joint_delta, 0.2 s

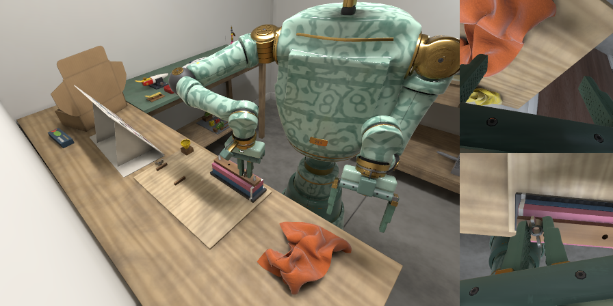R joints 76 46 -88 122 107 -106 -73, 366 -173 122, 0 0 -100, 5 -100 0, 17. L joints 15 -6 -15 129 59 -159 78, 419 156 143, 42 0 -91, 0 100 0, 110. Torso joints 405. Base. Camera 891 101 677, -66 -41 -62, -48 87 -7

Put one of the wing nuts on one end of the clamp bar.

R486499512528503478307483 B500500500
